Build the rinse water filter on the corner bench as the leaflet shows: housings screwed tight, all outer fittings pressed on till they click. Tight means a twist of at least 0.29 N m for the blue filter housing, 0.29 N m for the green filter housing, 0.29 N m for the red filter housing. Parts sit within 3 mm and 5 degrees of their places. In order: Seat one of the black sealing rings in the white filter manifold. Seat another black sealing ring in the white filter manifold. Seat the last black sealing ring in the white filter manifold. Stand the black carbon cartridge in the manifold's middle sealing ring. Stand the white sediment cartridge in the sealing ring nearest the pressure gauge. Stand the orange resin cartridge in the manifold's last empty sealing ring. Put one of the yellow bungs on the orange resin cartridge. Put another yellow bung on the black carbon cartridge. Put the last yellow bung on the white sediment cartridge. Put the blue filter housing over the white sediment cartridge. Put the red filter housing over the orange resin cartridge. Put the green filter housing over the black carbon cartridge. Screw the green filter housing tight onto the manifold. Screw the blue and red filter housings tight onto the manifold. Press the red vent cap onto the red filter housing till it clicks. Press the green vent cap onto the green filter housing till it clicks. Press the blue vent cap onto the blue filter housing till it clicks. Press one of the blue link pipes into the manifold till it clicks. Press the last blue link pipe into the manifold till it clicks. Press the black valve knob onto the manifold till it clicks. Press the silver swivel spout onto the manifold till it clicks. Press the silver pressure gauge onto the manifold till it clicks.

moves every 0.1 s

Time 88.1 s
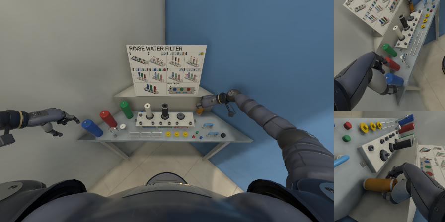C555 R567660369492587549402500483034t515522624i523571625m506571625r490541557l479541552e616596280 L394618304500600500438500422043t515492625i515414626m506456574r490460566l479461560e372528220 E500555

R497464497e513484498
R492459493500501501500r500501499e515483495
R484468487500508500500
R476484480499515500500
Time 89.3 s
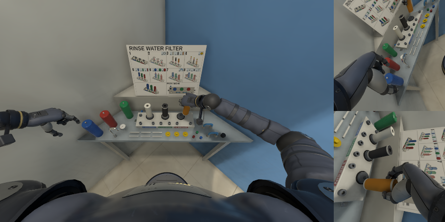C555 R537643356518588545407499538034t515522624i523571625m506571625r490542556l478541551e613600280 L394618304500600500438500422043t515492625i515414626m506456574r490460566l479461560e372528220 E500555

R482505505500511500500
R488508503501505500500
R494506501
hold
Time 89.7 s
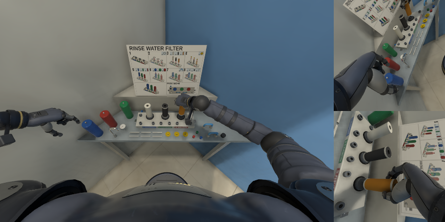C555 R530646358524587543414499550034t515522624i523571625m506571625r490542556l478541551e606606281 L394618304500600500438500422043t515492625i515414626m506456574r490460566l479461560e372528220 E500555

R500500500
hold
hold
R499504500
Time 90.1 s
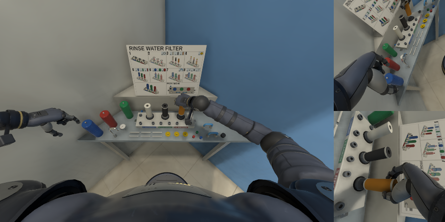C555 R530646358523587543413499550034t515522624i523571625m506571625r490542556l478541551e606606281 L394618304500600500438500422043t515492625i515414626m506456574r490460566l479461560e372528220 E500555

R500508500500500499500
R500510499
R500510499
R500511500
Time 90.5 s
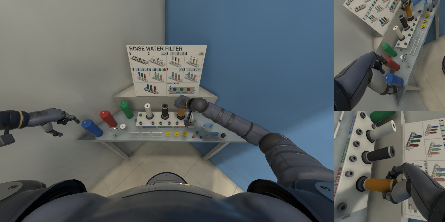C555 R530650358524587543413500550034t515522624i523571625m506571625r490542556l478541551e605607281 L394618304500600500438500422043t515492625i515414626m506456574r490460566l479461560e372528220 E500555

R500510500i500493499r500501500
hold
hold
R500500500
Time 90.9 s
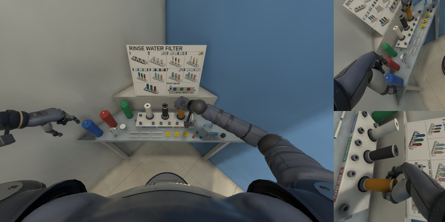C555 R530653358524587543413500550033t515522624i524571625m507571625r490543556l478541551e605608280 L394618304500600500438500422043t515492625i515414626m506456574r490460566l479461560e372528220 E500555

hold
Rt500512497i499494499m499493498
Rt500504499i500498499m500498499
Rt500499500i500501500m500501500
Rt500498500i500502500m500502500
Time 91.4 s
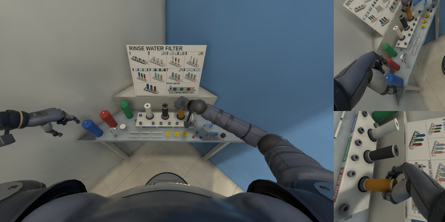C555 R530653358524587543413500550036t515521624i524572625m506572625r490543556l478541551e604608280 L394618304500600500438500422043t515492625i515414626m506456574r490460566l479461560e372528220 E500555

Rt500497500i500504500m500503500
Rt500496500i500505500m500504500
Rt500493500i500508500m500508500r500498503l500499501
Rr500499503l500498505
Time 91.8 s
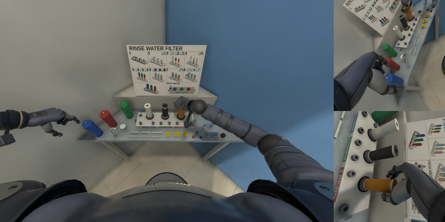C555 R530653358524587543413500550049t515515624i524579625m506579625r490542558l478541552e604608280 L394618304500600500438500422043t515492625i515414626m506456574r490460566l479461560e372528220 E500555

Rm500504500r500498507l500499504
Rr500499505l500499503
Rr500500504l501500502
Rr500500502
Rr500500502l500500502
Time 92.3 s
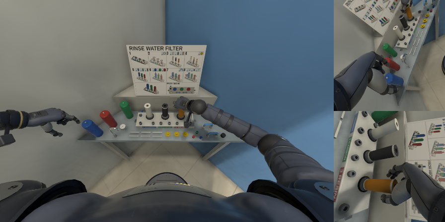C555 R530653358524587543413500550053t515513624i524581625m506581625r490541565l478539558e604608280 L394618304500600500438500422043t515492625i515414626m506456574r490460566l479461560e372528220 E500555

Rl500500502
Rr500499501
R501498500
R501489500r500500501l500500501
R500478498
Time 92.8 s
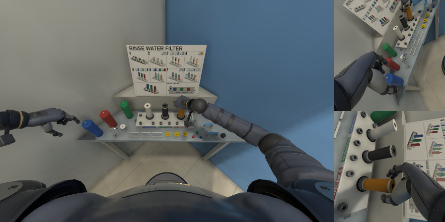C555 R530650358524587543413500550053t515513624i524581625m506581625r490540566l478539559e605608280 L394618304500600500438500422043t515492625i515414626m506456574r490460566l479461560e372528220 E500555

R502471492497501502500
R504470484494503504500t500504500i499496500m500496500
R506479475490504507500t500512500i499488500m500488500
R508493468487505509500t500512500i500488500m500488500
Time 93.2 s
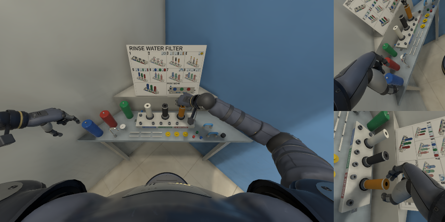C555 R532639349519593532416498554039t515519624i523573625m506573626r490540566l478539559e610604280 L394618304500600500438500422043t515492625i515414626m506456574r490460566l479461560e372528220 E500555

R509512465485506510500t501502500i500499500m500499500
R509527465485506510500t501507499i500497500m500497499r500500498l501500499
R508540468487505508500t501500500i499500500m500499500r500499500l501500500
R507546472489504507500t500506499i500495499m500495499r500500499
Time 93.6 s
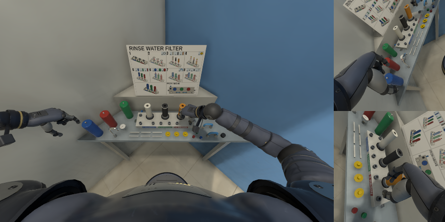C555 R535650335509599513420499560030t516525624i523570625m506570625r490540565l479539559e616605270 L394618304500600500438500422043t515492625i515414626m506456574r490460566l479461560e372528220 E500555

R506548475489504507500t499501500i500498500m500498500r500500501
R505546479491504506500t500504500i500498500r500501500
R503537487495502504500t500499501
R502527494t500504499i500498499m500497499r500500499
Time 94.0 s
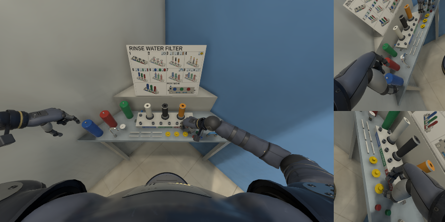C555 R537671326500600500423500564026t515527624i523568625m506568625r490541566l479540559e617609262 L394618304500600500438500422043t515492625i515414626m506456574r490460566l479461560e372528220 E500555

R501514498t500498500i501500500m500500501r500499500
hold
R499500500i500501501m500502501r500500501
hold
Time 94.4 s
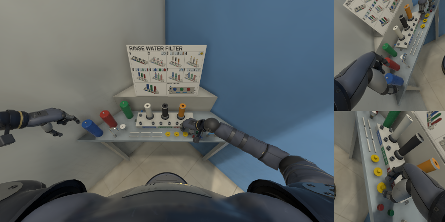C555 R537673325500600500423500564027t515526624i524568625m506568626r490540566l479539559e616610261 L394618304500600500438500422043t515492625i515414626m506456574r490460566l479461560e372528220 E500555

hold
hold
R500507501
R500514501
R500515500
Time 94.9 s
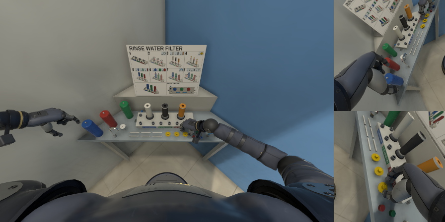C555 R536676325500600500423500564027t515526624i524568625m506568626r490540566l479539559e615611261 L394618304500600500438500422043t515492625i515414626m506456574r490460566l479461560e372528220 E500555

R500512500
hold
R500502500500501500500
hold
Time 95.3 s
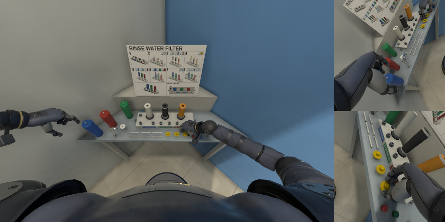C555 R536680325500600500423500564027t515525624i524568625m506568626r490540566l479539559e614612260 L394618304500600500438500422043t515492625i515414626m506456574r490460566l479461560e372528220 E500555

Rt500505500i500495500m500494500
hold
Ri500494500m500494500
Rt500504501i500494500m500494500
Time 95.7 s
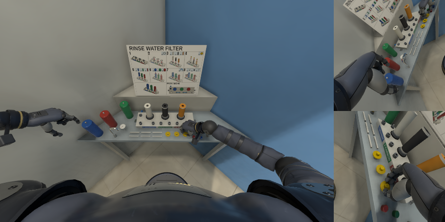C555 R536680325500600500424500565019t515530624i524563626m506563626r490540566l479539559e614612260 L394618304500600500438500422043t515492625i515414626m506456574r490460566l479461560e372528220 E500555

Rt500503501i500494500m500494500
Rt500504500i500494500m500494500
Rt500507499i500494499m500494499
Rt500503499i500494499m500494499
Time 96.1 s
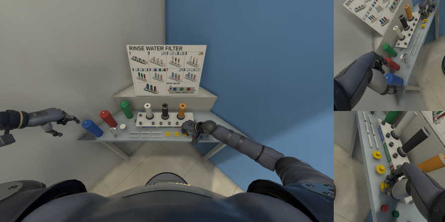C555 R536680325500600500424500565008t515533625i524556626m506556626r490540566l479539559e614612260 L394618304500600500438500422043t515492625i515414626m506456574r490460566l479461560e372528220 E500555

Rt500505498i500498499m500498498r500500499
Rt501509497i499497499m500497498r500500497l500500498
R500497500t501511497i499498499
R500492500t501509498r500500497l500500497
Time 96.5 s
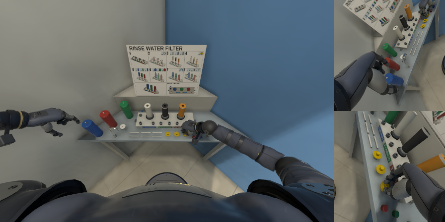C555 R536679325500600500424500565006t515534624i524555626m507556626r490540564l479540558e614612260 L394618304500600500438500422043t515492625i515414626m506456574r490460566l479461560e372528220 E500555

R500488500i499496499m499496498r500500497
R500487499l500500498
R500490500r500500497l500501498
hold
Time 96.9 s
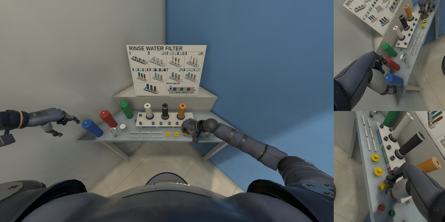C555 R536675325500600500424500565006t515534624i524555626m506556625r491540561l479540556e616611261 L394618304500600500438500422043t515492625i515414626m506456574r490460566l479461560e372528220 E500555

Ri499496498r499501497l500501498
hold
hold
R500489499
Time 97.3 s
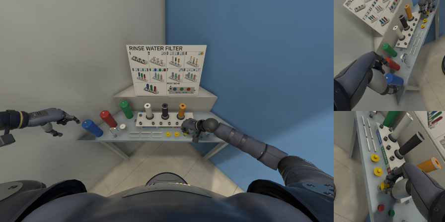C555 R536674326500600500424500565006t515534625i524555625m506556625r490541558l478541553e616611261 L394618304500600500438500422043t515492625i515414626m506456574r490460566l479461560e372528220 E500555

R500477500r500501499l500500499
R500463500e510486508
R500452500
R501446500
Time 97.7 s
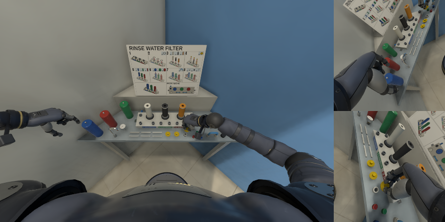C555 R536659326500600500424500565006t515534625i524555625m506556625r490542557l478541552e620605263 L394618304500600500438500422043t515492625i515414626m506456574r490460566l479461560e372528220 E500555

R500445502
R497448512
R495456525
R492474540499499500500
